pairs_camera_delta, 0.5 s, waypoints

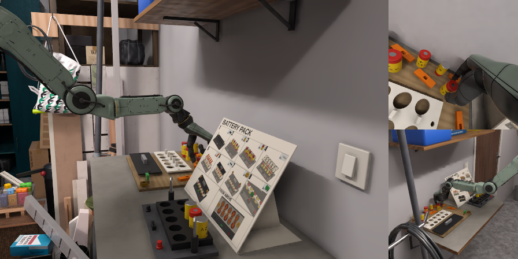R 28 121 1300, -2 98 21, 98 -2 18, 25, tips 19 25 149, 19 87 150, 8 52 90, -14 48 79. Base. Camera 453, 2 -98 -20

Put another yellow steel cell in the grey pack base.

position x=+0 y=+0 z=+0 rotation rx=+0.0 ry=+0.0 rz=-0.1 grip=-9 thumb thumb_x=+0 thumb_y=+5 thumb_z=+0 index index_x=+1 index_y=-8 index_z=+0 middle middle_x=+0 middle_y=+0 middle_z=+0 ring ring_x=+0 ring_y=+0 ring_z=+0
